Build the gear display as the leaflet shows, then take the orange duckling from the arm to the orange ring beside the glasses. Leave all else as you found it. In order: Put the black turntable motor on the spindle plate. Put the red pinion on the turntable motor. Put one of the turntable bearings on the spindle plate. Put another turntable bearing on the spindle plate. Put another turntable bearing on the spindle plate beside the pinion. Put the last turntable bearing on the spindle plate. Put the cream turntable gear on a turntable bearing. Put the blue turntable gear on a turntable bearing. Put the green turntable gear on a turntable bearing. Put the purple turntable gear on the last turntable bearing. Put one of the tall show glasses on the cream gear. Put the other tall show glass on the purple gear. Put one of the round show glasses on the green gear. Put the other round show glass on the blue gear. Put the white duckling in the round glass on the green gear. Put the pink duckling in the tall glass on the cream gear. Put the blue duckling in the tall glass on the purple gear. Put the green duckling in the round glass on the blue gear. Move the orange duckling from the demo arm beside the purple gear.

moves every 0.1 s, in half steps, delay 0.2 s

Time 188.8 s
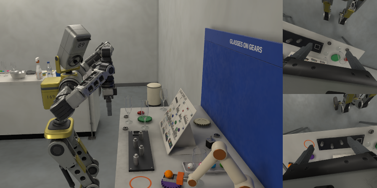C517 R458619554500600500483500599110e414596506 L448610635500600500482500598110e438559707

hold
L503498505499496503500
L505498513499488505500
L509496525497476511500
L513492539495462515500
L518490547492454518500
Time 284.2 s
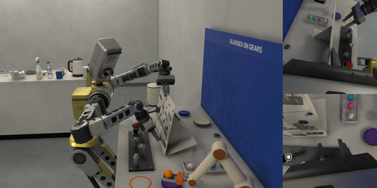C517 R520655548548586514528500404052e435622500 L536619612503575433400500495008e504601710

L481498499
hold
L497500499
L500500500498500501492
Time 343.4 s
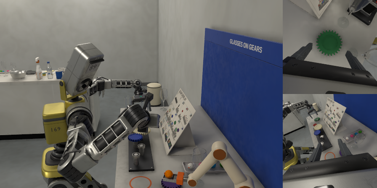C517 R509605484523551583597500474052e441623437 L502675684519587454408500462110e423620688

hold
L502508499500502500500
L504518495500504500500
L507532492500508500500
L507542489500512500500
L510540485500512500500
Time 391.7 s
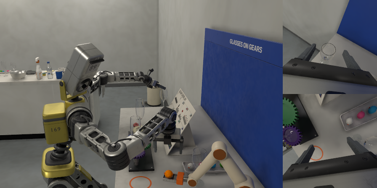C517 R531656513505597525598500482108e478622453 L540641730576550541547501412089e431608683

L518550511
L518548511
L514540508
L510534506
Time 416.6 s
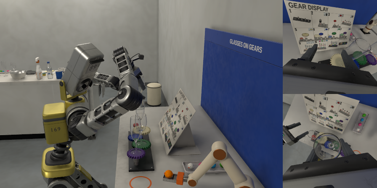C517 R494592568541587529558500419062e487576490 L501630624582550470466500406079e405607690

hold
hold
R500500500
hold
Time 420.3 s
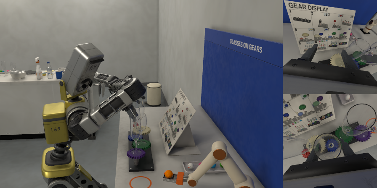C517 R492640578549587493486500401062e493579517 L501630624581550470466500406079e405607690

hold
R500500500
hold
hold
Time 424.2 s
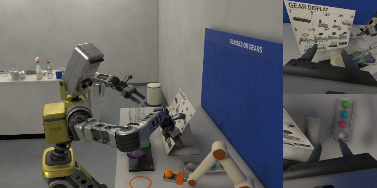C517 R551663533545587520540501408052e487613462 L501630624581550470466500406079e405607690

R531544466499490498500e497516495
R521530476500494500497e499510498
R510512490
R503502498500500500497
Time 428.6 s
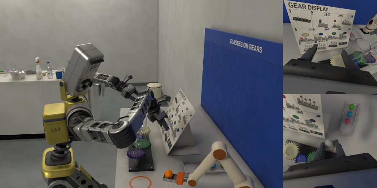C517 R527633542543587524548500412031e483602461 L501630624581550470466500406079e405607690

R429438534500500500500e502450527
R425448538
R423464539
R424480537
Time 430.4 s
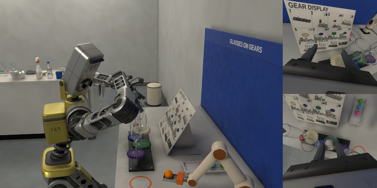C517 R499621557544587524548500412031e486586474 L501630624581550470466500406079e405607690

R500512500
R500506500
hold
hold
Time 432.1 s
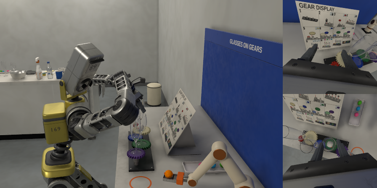C517 R504618554543587525550500413042e485588470 L496630639582550470466500406079e390614691

R582534469500492500500e496540470 L490500538
R579546469500492500500 L497500518
R574554469500492500500
R573560470502492499500
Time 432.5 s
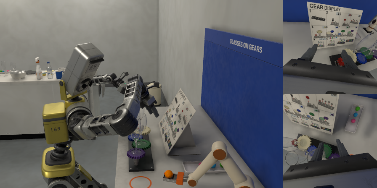C517 R521625547541587527555500417042e484597464 L494630648582550470466500406079e383618690

R571562471502492499500
R569564472500492500500
R569564472499492498500
R568564470500492500500
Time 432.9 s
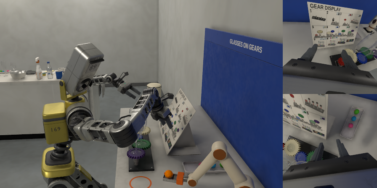C517 R537639540539587530560500420042e484606461 L494630648582550470466500406079e384618690

R568562470500492500500
R569564472502492499500
R567564473502492499500
R567564473500492500500
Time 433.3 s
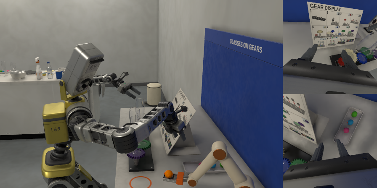C517 R552653534537587533565500424042e486612461 L494630648582550470466500406079e384618690

R567562473500492500500e523516524
R566560474499492498500e520518523
R560554475501492497500e521520525
R546542483502494499500
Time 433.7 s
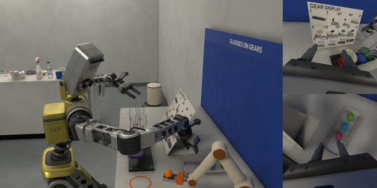C517 R567667527535587535570500429042e490616465 L494630648582550470466500406079e384618690

R531526489
R514512497
R503504498
hold
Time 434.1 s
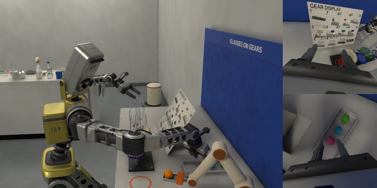C517 R574674524534587536572500431042e493619469 L494630648581550470466500406079e384618690

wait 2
R502506503500498500500
R506518506
R508530509
R509538508
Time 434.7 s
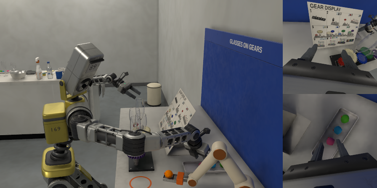C517 R575675525534587536573500431042e494620470 L494630648582550470466500406079e384618690

R508536507
R506530506
R502520503
R501512502
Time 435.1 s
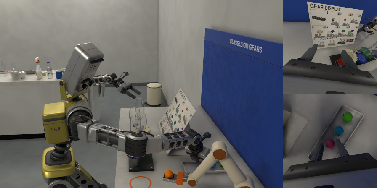C517 R577683526534587536573500431042e496623473 L494630648581550470466500406079e384618690

hold
hold
R500500500500500500497
hold
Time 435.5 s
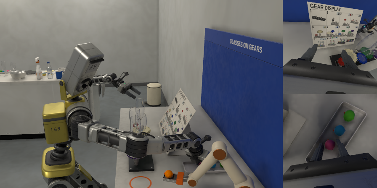C517 R577685527534587536573500431042e496624473 L494630648582550470466500406079e384618690

R500500500500500500497
hold
R500500500500500500497
hold
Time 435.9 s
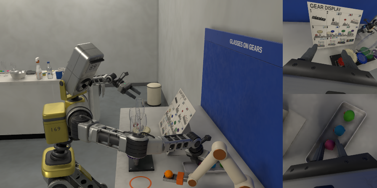C517 R577685527534587536573500431036e496624473 L494630648581550470466500406079e384618690

R500500500500500500497
hold
R500500500500500500497
hold
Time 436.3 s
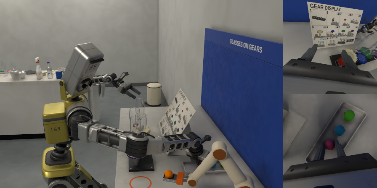C517 R577685527534587536573500431031e496624473 L494630648581550470466500406079e384618690

hold
R498490501
R495476503
R483458510
R469446522
R455438538
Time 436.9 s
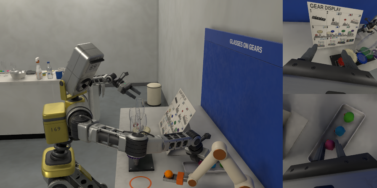C517 R575680528534587536573500431031e495621472 L494630648581550470466500406079e384618690

R442436552497500499500
R436436557
R434438558e494464497
R434438558501500502500
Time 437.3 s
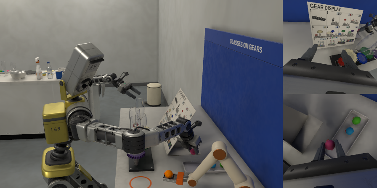C517 R563666538535587535572499431031e493615469 L494630648582550470466500406079e384618690

R435436560
R435436560
R434438558500500500500
R434438558
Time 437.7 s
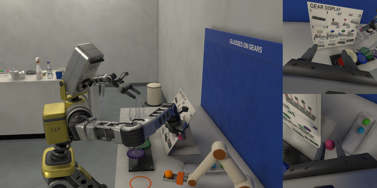C517 R549652551535587536572499431031e492608470 L494630648581550470466500406079e384618690

R435438560
R434438561
R433438559e505450541
R434436558
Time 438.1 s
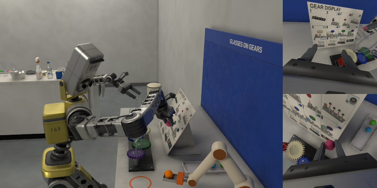C517 R534638564535587536572499431031e494600477 L494630648581550470466500406079e384618690

R435438560
R435440560
R434440561
R432444562
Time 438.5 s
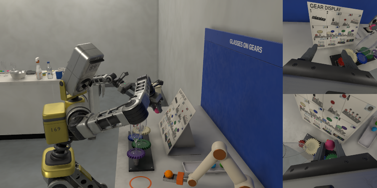C517 R520624577535587536572499431031e495589487 L494630648581550470466500406079e384618690

R431450565
R432462567
R437474564e482460566
R452486548
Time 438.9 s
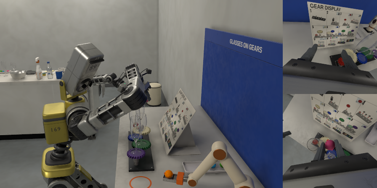C517 R504613592535587536572499431031e493579502 L494630648581550470466500406079e384618690

R468492532
R484498516
hold
hold
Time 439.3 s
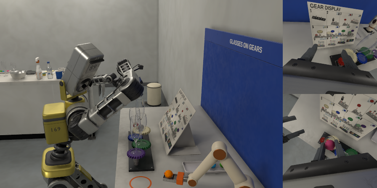C517 R497611600535587536572499431031e490575510 L494630648581550470466500406079e384618690

hold
hold
R504502502
R506506506
R507514508
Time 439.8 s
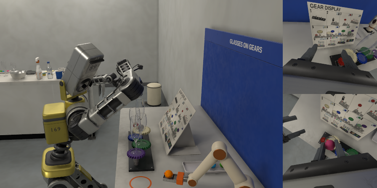C517 R497611600535587536572500431031e490575510 L494630648582550470466500406079e384618690

R508518509
R507520508
R503520505
R500518500
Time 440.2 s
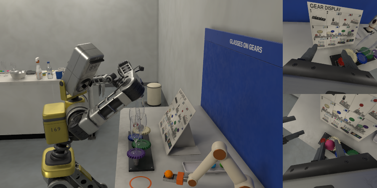C517 R498615602535587536572500431031e491576511 L494630648581550470466500406079e384618690

R500510500
R500504500
R500502500
hold
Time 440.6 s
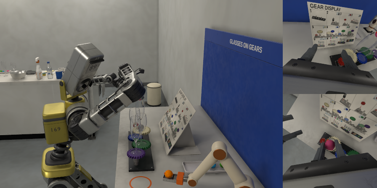C517 R498618602535587536572500431031e492577512 L494630648581550470466500406079e384618690

hold
R500500500500500500514
hold
hold
hold
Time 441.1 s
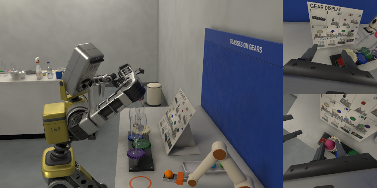C517 R499618602535587536572500431045e492577511 L494630648581550470466500406079e384618690

hold
hold
R499488498
R497478495
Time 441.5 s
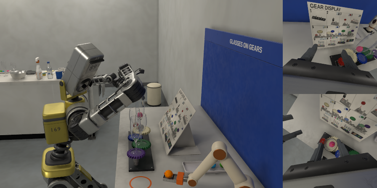C517 R499618602535587536572500431045e492577511 L494630648581550470466500406079e384618690

R504472484
R520476470501500502497
R541492456 L499500498
R559512443
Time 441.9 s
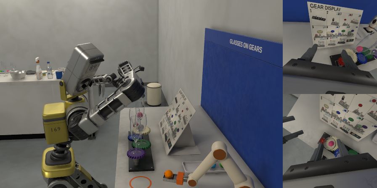C517 R500613598534587536572500431042e492577508 L494630648582550470466500406079e384618690

R570528437
R573540438
R572546440
R570550441e502538443
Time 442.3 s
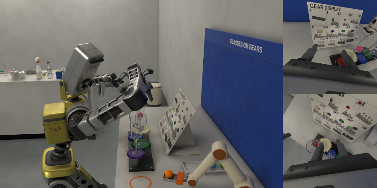C517 R515618585534587537572501431042e495585495 L494630647582550470466500406079e383618690

R570552441
R570554441
R570554441
R570554441
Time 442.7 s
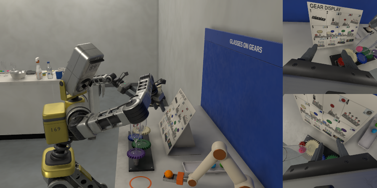C517 R530629572534587536573501431042e495594483 L494630647582550470466500406079e383618690

R571552443
R571554443
R571554443
R569554444
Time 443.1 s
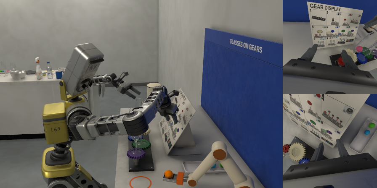C517 R546641559534587536572500431042e495603476 L494630647582550470466500406079e383618690

R569554444
R571554443e500526493
R570554441e504524500
R569554444e505522504 L500500500
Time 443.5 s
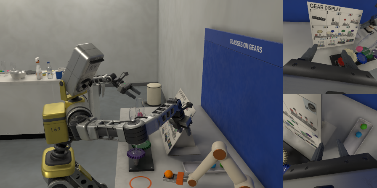C517 R561654547534587536572500431042e495610473 L494630647582550470466500406079e383618690

R569554444
R569554444
R568552445502500499500
R562546451
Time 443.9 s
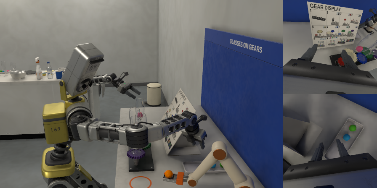C517 R577666534534587536572500431042e497616476 L494630647582550470466500406079e384618690

R546536464
R531522478
R515510489
hold
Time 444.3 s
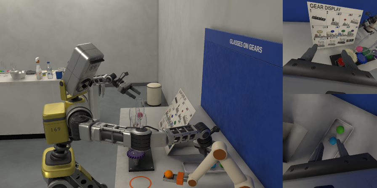C517 R587674525534586537572501431042e500621482 L494630647582550470466500406079e384618690

hold
hold
hold
R503508501
R506518503
